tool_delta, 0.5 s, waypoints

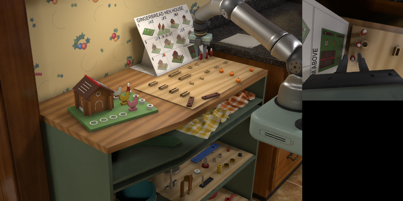R 261 710 2075, 9 98 19, 90 0 -44, 27. Base. Camera 748, 0 43 90, 100 1 0

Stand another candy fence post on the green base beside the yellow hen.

R502500490500500500481 B500500500
